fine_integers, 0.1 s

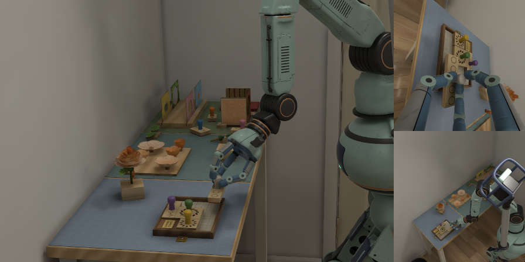R 374 358 883, 55 57 -60, 83 -37 41, 15, tips 0 -13 147, 16 10 147, -12 7 146. Base. Camera 116 1807 1502, 20 -93 -32, -98 -19 -4
37417,35845,88302,-21224,-16889,-13341,1454,0,-1348,14663,1572,980,14666,-1189,701,14615,0,0,0

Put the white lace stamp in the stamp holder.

37576,40477,88303,-21194,-16883,-13336,4,0,152,13863,-328,-320,13566,457,-281,13567,2,-8,2
